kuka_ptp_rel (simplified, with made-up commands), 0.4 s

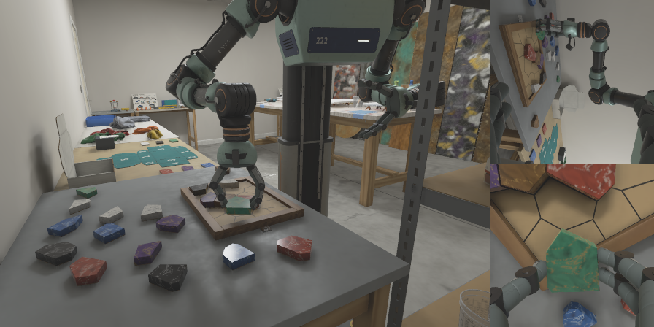R joints -23 44 118 39 -88 -55, 312 -376 66, 0 0 -100, 28 96 0, 49, tips 0 -33 146, 12 32 147, -12 34 147. L joints -41 11 134 89 -83 92, 202 28 252, 0 -99 -15, -4 -15 99, 126, tips 0 75 145, 12 -74 147, -12 -74 147. Torso joints 859. Base. Camera 908 -503 328, -94 23 -27, 25 97 -3

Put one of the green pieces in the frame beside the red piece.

R: PTP_REL {A1 -20.93, A2 6.47, A3 13.24, A4 -5.87, A5 10.49, A6 13.74}
R: GRIP(34.1)
